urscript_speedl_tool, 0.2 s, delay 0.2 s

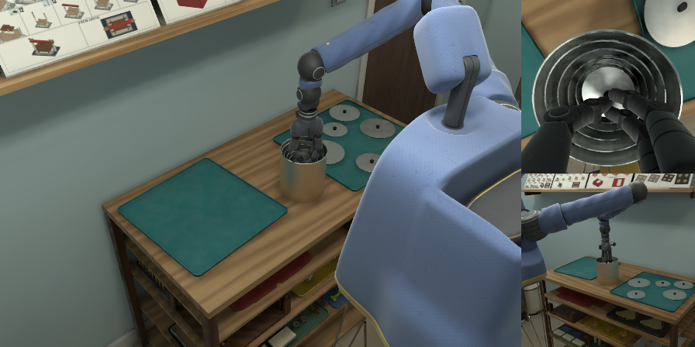R 145 1100 1448, -1 100 -1, 97 1 26, 0, tips 0 -7 175, 15 10 177, -15 5 177. Base. Camera 2081, 0 63 78, 100 1 0

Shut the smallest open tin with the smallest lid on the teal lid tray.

speedl(in_tool([0.000, 0.000, 0.000, 0.00, 0.00, 0.00]), a=5)
rq_move(229)
set_thumb([0.000, -0.032, 0.004])
set_index([0.000, 0.025, 0.004])
set_middle([0.000, 0.022, 0.000])
set_base([0.000, 0.000, 0.00])
